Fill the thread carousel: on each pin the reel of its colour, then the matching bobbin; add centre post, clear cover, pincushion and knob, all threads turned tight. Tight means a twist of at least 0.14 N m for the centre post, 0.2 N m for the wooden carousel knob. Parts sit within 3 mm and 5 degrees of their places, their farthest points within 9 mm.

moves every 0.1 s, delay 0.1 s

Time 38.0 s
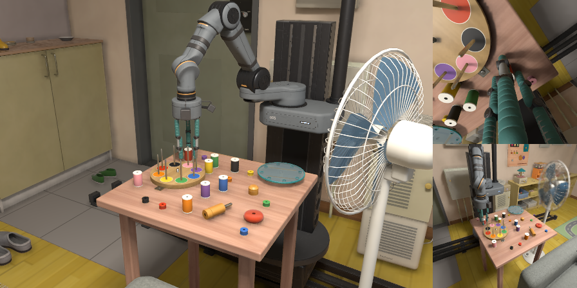C521 R475630565501600500413500549040e507515593

hold
R500500499500500500481
hold
R500500500
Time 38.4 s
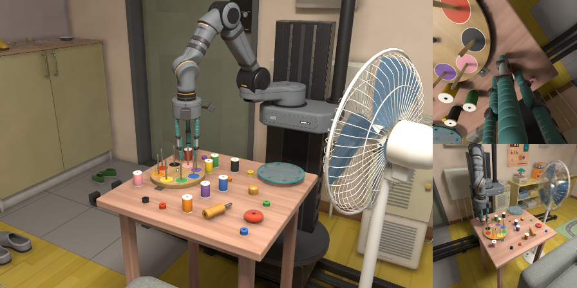C521 R475630565500600500413500549038e507515593

hold
hold
hold
R500500500500500500494
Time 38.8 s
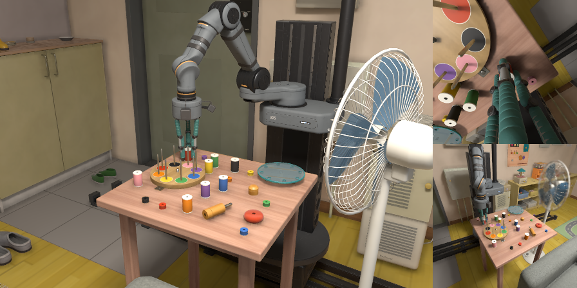C521 R475630565500600500413500549026e507515593

hold
R500499500
R500491500
R499481499
R496469496
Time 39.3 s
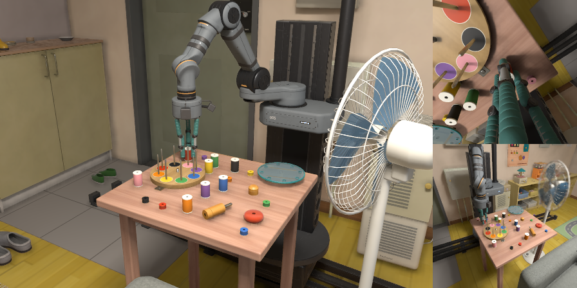C521 R475629565500600500413500549026e508515593

R493461491500500500500
R488459484
R483463478
R477470472
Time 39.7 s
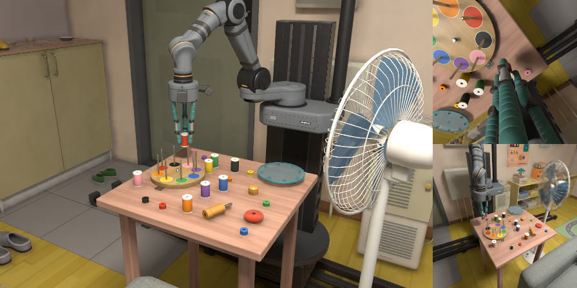C521 R472613561500600500413500549026e512512596

R473479467
R472491465
R473501466
R479508475
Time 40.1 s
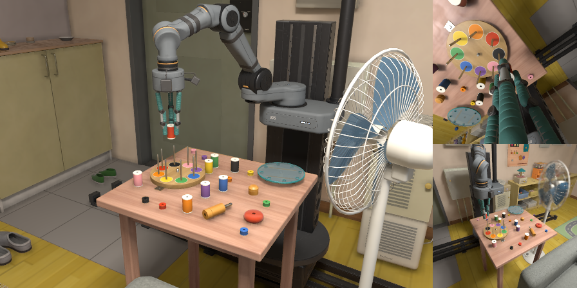C521 R461603548501600500413501549026e505519586

R488512486
R495508494
R498503498
hold
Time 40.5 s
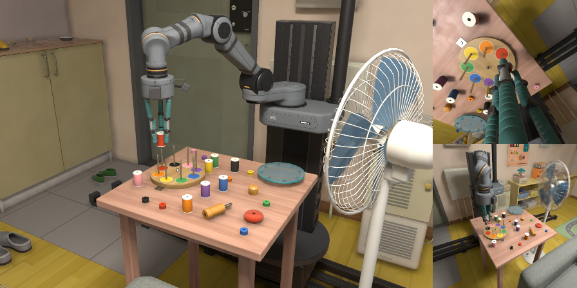C521 R455607541500600500413500549026e500526579

hold
R501504500
R501510499
R501517499
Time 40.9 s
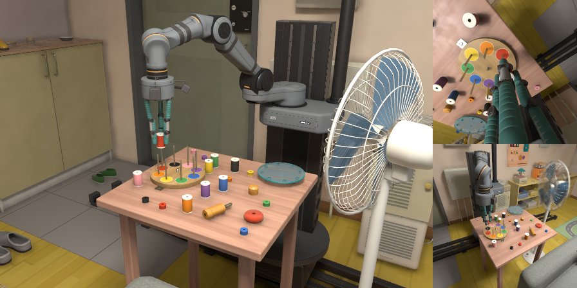C521 R455608541500600500413500549026e500526579

R500522500
R500527500
R500531500
R500528500
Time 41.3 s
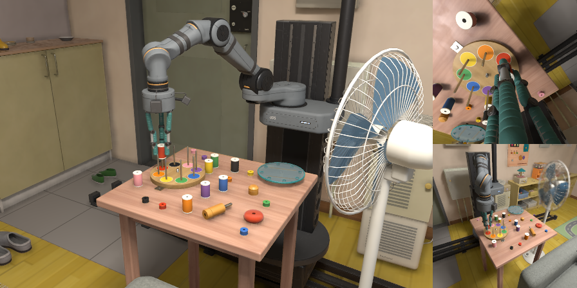C521 R456619540500600500413500549026e498528578

R500521500
R500510500
R500503500
hold
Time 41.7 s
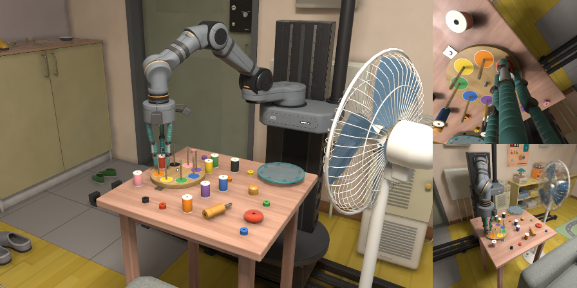C521 R456626540500600500413500549026e497530576

hold
R500500500500500500521
hold
hold
hold
